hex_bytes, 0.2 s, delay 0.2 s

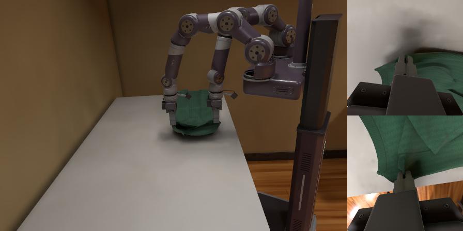R 167 568 1201, -1 100 -1, 7 1 100, 4. L -50 568 1213, 0 100 0, 6 0 100, 5. Base. Camera 657, -3 40 92, 100 8 0

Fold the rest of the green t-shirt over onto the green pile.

7FB87F6BF800800800F938028806C6800800800F38800800800
